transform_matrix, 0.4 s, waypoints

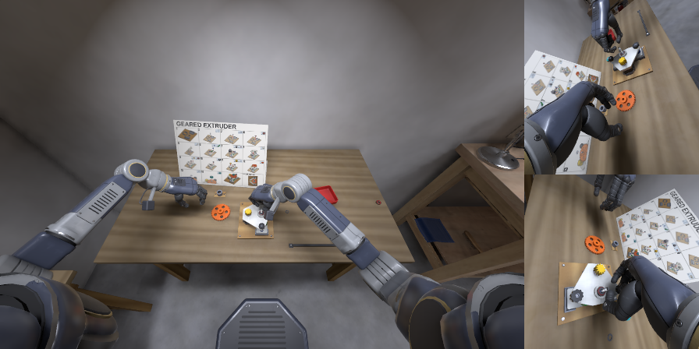R 470 3 97, 0 0 -100, 57 82 -1, 7, tips 18 31 107, 18 63 108, 6 43 74, -10 40 66, -22 39 59. L 476 260 128, 0 0 -100, -35 94 0, 39, tips 15 -19 125, 23 -73 125, 6 -74 125, -10 -40 66, -21 -39 60. Base. Head 0 50. Camera 111 1 733, 64 0 -77, 0 -100 0
right matrix: -0.823 0.567 -0.004 0.470 0.567 0.823 -0.005 0.003 0.000 -0.006 -1.000 0.097; gripper: 0.007; thumb: 0.018 0.031 0.107; index: 0.018 0.063 0.108; middle: 0.006 0.043 0.074; ring: -0.010 0.040 0.066; little: -0.022 0.039 0.059
left matrix: -0.937 -0.350 0.003 0.476 -0.350 0.937 0.002 0.260 -0.003 0.001 -1.000 0.128; gripper: 0.039; thumb: 0.015 -0.019 0.125; index: 0.023 -0.073 0.125; middle: 0.006 -0.074 0.125; ring: -0.010 -0.040 0.066; little: -0.021 -0.039 0.060
base: 0.000 0.000 0.000
head: 0.000 0.873

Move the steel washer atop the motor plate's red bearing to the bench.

right matrix: -0.823 0.567 -0.004 0.471 0.567 0.823 -0.005 0.001 0.000 -0.006 -1.000 0.060; little: -0.021 0.039 0.059
left matrix: -0.937 -0.350 0.003 0.476 -0.350 0.937 0.001 0.260 -0.003 0.000 -1.000 0.128; gripper: 0.038; ring: -0.010 -0.040 0.065
